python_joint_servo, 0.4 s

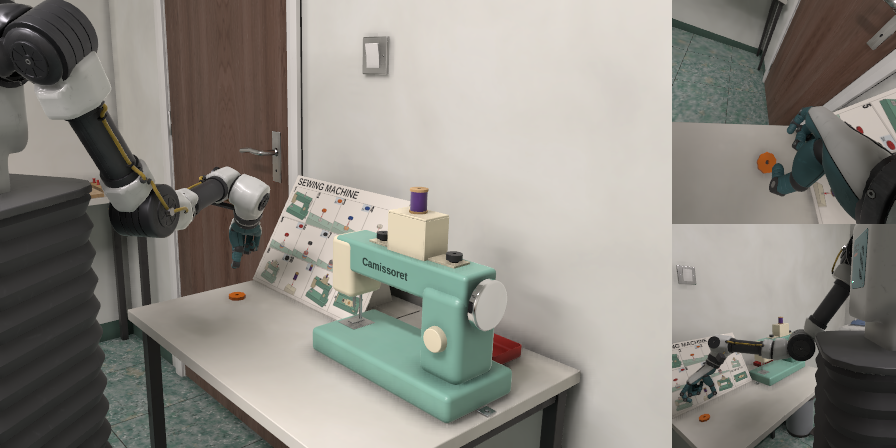R joints 28 3 68 26 -66 -28, 571 -177 83, -6 12 -99, 90 44 0, 34, tips 16 13 110, 15 81 111, 6 43 74, -10 40 66, -22 39 59. Torso joints 410. Base. Camera -773 -856 559, 93 29 -24, 30 -95 1
arm.servo_j([0.483, 0.044, 1.187, 0.456, -1.149, -0.496])
arm.gripper.move(0.034)
arm.move_thumb(0.016, 0.013, 0.110)
arm.move_index(0.015, 0.081, 0.111)
arm.move_middle(0.006, 0.043, 0.074)
arm.move_ring(-0.010, 0.040, 0.066)
arm.move_little(-0.022, 0.039, 0.059)
torso.move(0.410)
base.move(0.000, 0.000, 0.000)

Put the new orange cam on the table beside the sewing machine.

arm.servo_j([0.482, 0.044, 1.207, 0.452, -1.162, -0.489])
arm.move_thumb(0.015, 0.013, 0.110)
arm.move_ring(-0.009, 0.040, 0.066)
torso.move(0.400)
